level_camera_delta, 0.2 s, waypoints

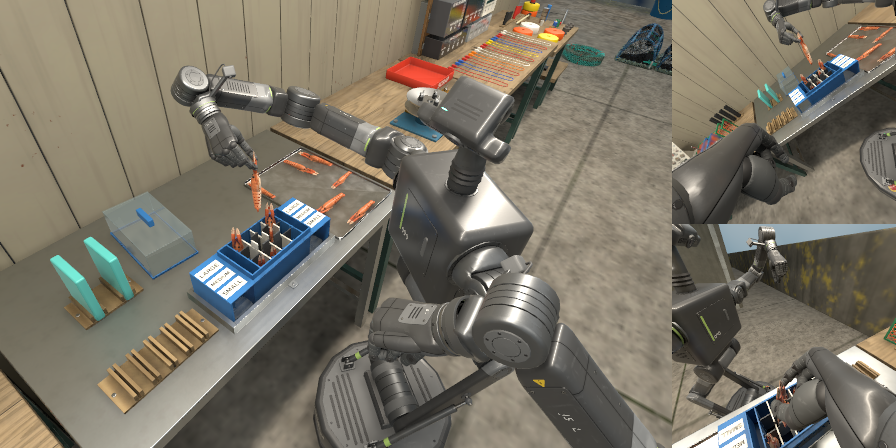R -159 559 807, 63 77 10, 15 1 -99, 12, tips 15 28 124, 15 64 125, 7 45 63, -10 43 56, -22 42 51. L 125 517 294, 0 100 0, 83 0 -56, 9, tips 15 -30 124, 16 -65 126, 6 -43 74, -10 -40 66, -21 -40 59. Base. Camera 1753, 5 68 73, 100 -7 0

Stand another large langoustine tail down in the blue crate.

R500506500500500500488t501510497i501490497m500500500r500499500l501499500 L500500500500500500501t500500500i501500500m500500500r500499500l500500499 B500500500
